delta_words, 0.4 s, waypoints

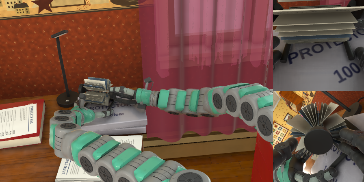R -141 826 1244, -95 -1 32, 18 81 56, 62, tips 0 -40 145, 12 39 147, -12 39 147. L -225 875 1223, 30 37 88, 93 8 -35, 113, tips 0 65 147, 12 -65 148, -12 -66 147. Camera 1722, -4 55 83, 100 7 0

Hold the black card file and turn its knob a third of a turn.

R right 0 tipaway 0 close 8t500505500i500495500m500494500 L right 0 close 20t500495500i500505500m500506501
